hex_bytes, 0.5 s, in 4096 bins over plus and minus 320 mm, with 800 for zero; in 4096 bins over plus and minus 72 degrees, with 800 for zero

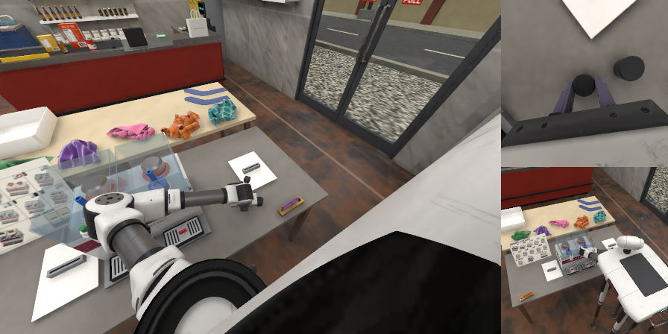R -31 715 402, -3 94 35, 100 0 7, 37. Base. Camera 742, 0 74 67, 100 0 0

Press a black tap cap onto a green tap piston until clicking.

8377FB76C8048007F4FF1800800800
